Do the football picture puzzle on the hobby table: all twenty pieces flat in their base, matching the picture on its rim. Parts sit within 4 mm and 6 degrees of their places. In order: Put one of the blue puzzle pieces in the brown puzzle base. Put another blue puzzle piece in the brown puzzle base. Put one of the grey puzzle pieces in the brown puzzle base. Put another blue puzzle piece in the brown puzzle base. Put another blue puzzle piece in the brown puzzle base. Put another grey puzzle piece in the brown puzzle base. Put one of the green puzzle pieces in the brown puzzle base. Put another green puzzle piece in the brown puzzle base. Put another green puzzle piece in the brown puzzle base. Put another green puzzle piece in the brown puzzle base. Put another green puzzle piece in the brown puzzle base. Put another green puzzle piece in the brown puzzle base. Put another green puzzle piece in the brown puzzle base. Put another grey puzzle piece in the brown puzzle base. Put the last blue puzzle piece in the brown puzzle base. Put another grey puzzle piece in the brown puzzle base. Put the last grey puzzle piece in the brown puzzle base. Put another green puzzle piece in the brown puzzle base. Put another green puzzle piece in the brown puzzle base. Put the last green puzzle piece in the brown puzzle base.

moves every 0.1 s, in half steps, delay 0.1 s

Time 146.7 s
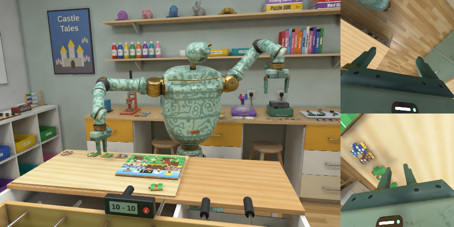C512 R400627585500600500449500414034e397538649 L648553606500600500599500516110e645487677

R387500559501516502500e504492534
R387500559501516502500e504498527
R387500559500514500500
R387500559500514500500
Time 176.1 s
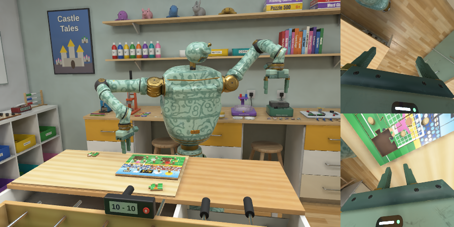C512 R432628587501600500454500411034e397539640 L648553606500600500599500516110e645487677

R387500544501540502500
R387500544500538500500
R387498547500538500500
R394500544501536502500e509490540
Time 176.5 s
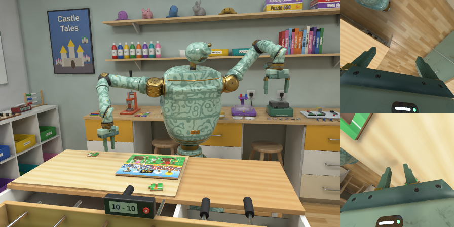C512 R407628597501600500429501430034e398532657 L648553606500600500599500516110e645487677

R410502536501530502500e505500528
R432506525500524503500
R455512516500516503500
R475512510500508500500
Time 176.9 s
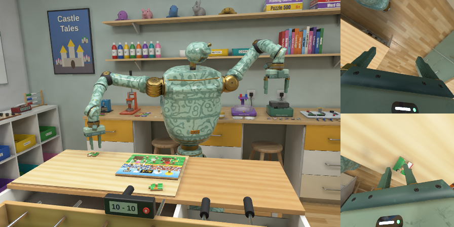C512 R387628606500600500414500449034e400531663 L648553606500600500599500516110e645487677

R489508505
R497506502
R500502500
hold
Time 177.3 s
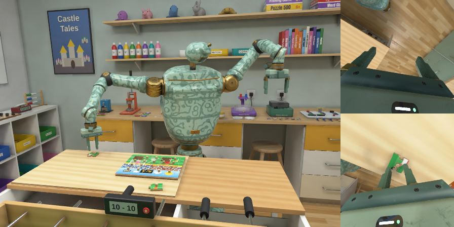C512 R384631607500600500412500452034e399532663 L648553606500600500599500516110e645487677

hold
R500514500500502500500
R497526500
R497526500
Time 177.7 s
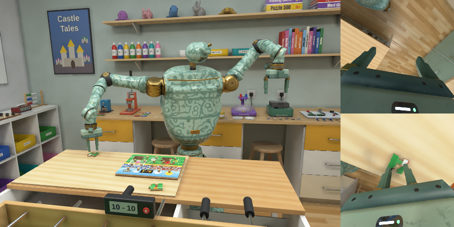C512 R384633607500600500412500452034e399532662 L648553606500600500599500516110e645487677

R498518501
R500510500
R500502500
hold
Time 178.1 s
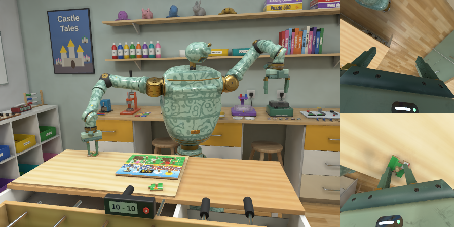C512 R383636607500600500412500452034e398534660 L648553606500600500599500516110e645487677

hold
R501498502500500500466
hold
R500500500
hold
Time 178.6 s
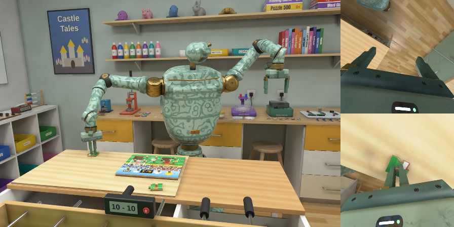C512 R383636607500600500412500453010e398534660 L648553606500600500599500516110e645487677

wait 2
R500486500
R503472500500498500500
R518460495500492500500
R540456487500484500500e506486515
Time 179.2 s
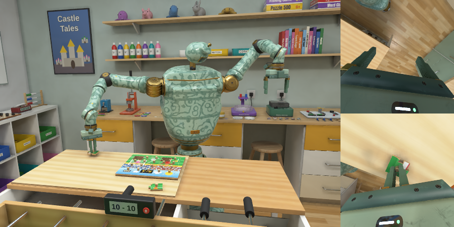C512 R384632607500600500413500451010e399533661 L648553606500600500599500516110e645487677

R566466479500472500500e503490505
R587480471500462500500e498494487
R604492467500456500500e493502473
R614498464500454500500e490512458
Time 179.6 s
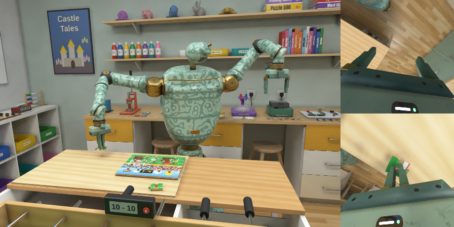C512 R400626601500600500427500432010e400530662 L648553606500600500599500516110e645487677

R617500465500452500500e489518446
R617500465500452497500e489526439
R617500465500452497500e491536428
R617500465500452500500e495542416
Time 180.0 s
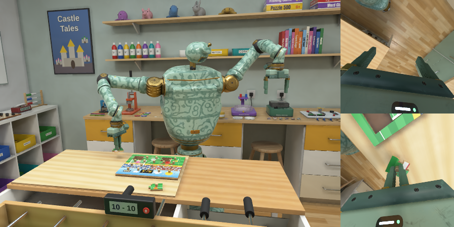C512 R426626593500600500456500410010e397534650 L648553606500600500599500516110e645487677

R616500468500452500500e502552408
R616500468499452498500
R616498468499452498500
R618498469500452500500
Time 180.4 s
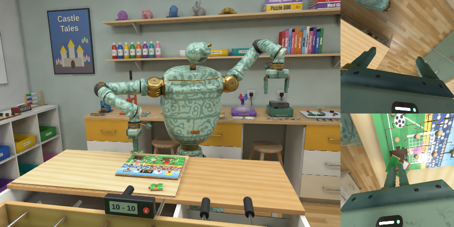C512 R452626585500600500493500400010e398545630 L648553606500600500599500516110e645487677

R618498469500452500500e552560386
R615500469499452498500
R601500474499458498500
R584502481499466498500
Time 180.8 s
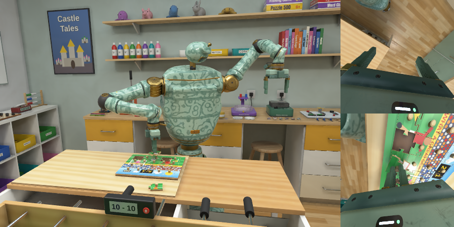C512 R478626578500600500529500404010e409559605 L648553606500600500599500516110e645487677

R559508486500476500500
R536512492500486500500
R518510497500494497500
R507506500500498497500
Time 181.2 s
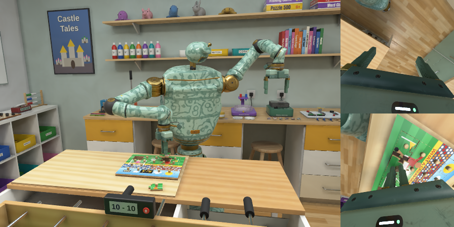C512 R489628575500600500544500410010e419564593 L648553606500600500599500516110e645487677

R503502500500498500500
hold
hold
hold
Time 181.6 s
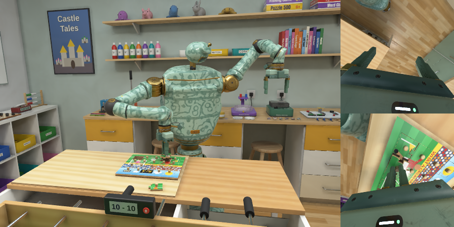C512 R490629575500600500545500411010e420565593 L648553606500600500599500516110e645487677

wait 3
R501512502
R501524502
R502522499
R500514497
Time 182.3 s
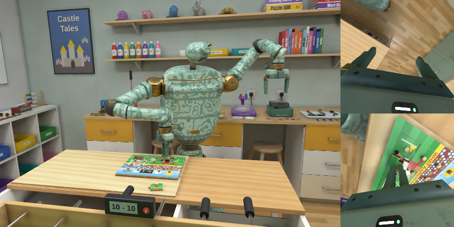C512 R490631575500600501545501411010e421566593 L648553606500600500599500516110e645487677

R501506502
R499500506
R497500502
hold
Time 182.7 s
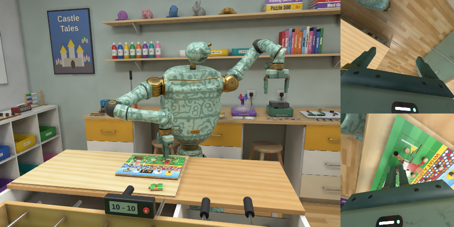C512 R490633575500600500545500411010e421567593 L648553606500600500599500516110e645487677

R498500501500502500500
R500502503
R501508502
R502512499
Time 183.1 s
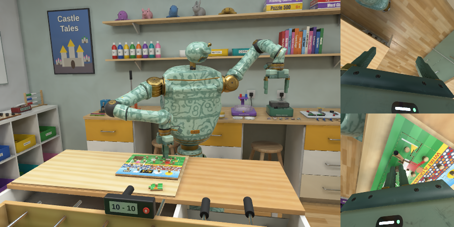C512 R490633575500600500544500410010e421567593 L648553606500600500599500516110e645487677

R500508500
R500502500
hold
hold
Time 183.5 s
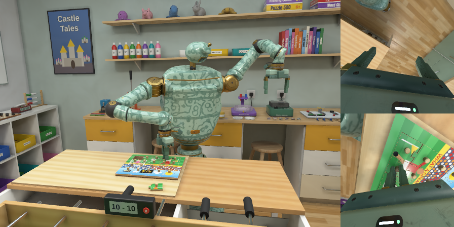C512 R490635575500600500544500410010e421568593 L648553606500600500599500516110e645487677

R500500500500500500524
hold
hold
hold
R500496500
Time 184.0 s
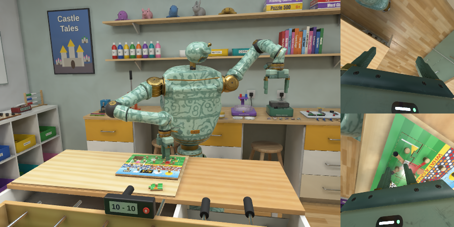C512 R490635575500600500544500410034e421568593 L648553606500600500599500516110e645487677

R500484500
R499470498
R497468482
R496472459
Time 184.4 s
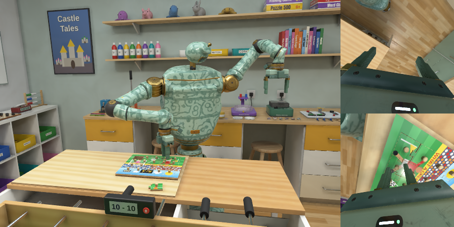C512 R490632575500600500544500410034e421566593 L648553606500600500599500516110e645487677

R492482432
R492490411
R490496395
R488498384
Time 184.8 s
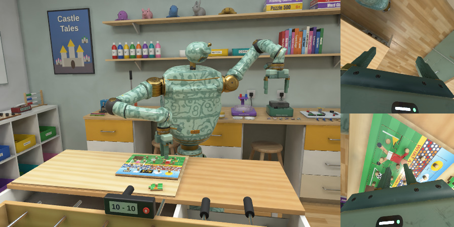C512 R488628561500600501544501410034e423563589 L648553606500600500599500516110e645487677

R487498380
R489498379
R487500380
R488500384
